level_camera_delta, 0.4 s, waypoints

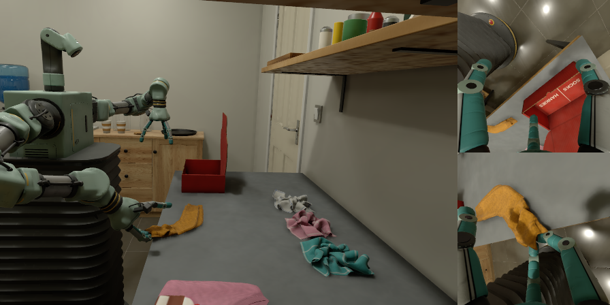R -222 429 860, 49 74 46, -54 67 -50, 67, tips 0 -100 137, 10 6 147, -10 6 147. L -316 244 1449, 0 100 0, 17 0 98, 142, tips 0 82 147, 71 -41 147, -71 -41 147. Base. Camera 443, 1 20 98, 100 -4 0

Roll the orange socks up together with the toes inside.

R509492509500500500501t500499500i500500500m500500499 L500500500
